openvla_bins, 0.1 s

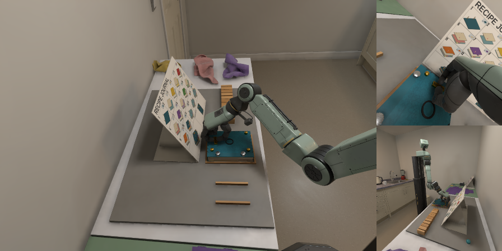R 113 65 1061, 5 74 68, -100 2 5, 1, tips 23 40 128, 24 68 131, 8 52 82, -13 49 73. Base. Camera 817, -8 -74 -67

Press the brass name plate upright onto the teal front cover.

128 130 129 128 128 128 0 128 128 128 128 128 128 128 128 128 128 128 128 128 128 128
